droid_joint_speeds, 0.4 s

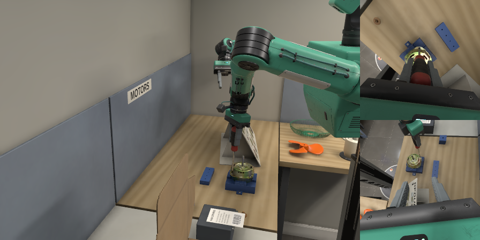R joints 84 86 -78 121 -52 72 -59, 434 -315 1213, 0 67 -74, 100 0 0, 50. L joints 109 4 -119 111 -85 61 -54, 433 -54 1051, 7 3 -100, 39 -92 0, 29. Torso joints 770. Base. Camera 660 1187 1563, -1 -95 -32, -100 1 0

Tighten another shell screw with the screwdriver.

[0.00, 0.00, 0.00, 0.00, 0.00, 0.00, 0.00, 0.55, -0.09, 0.11, 0.07, 0.04, -0.08, -0.03, -2.25, 1.00, -0.001, 0.000, 0.000, 0.000]
